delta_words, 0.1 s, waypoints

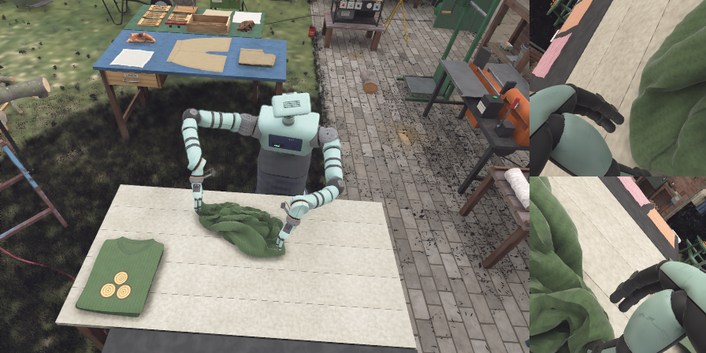R -262 1280 1002, 0 100 -9, -1 -9 -100, 45, tips 12 11 105, 18 68 105, 3 68 105. L 138 1306 820, 0 100 0, 52 0 86, 52, tips 13 -7 105, 18 -72 105, 4 -72 105. Base. Camera 1372, 3 73 68, 100 -4 0

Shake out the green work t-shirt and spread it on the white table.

R up 1 open 1t501500500i500501500m500500500 L left 5 down 35 near 8 tipaway 0 open 1t500501500i500500500m500500500
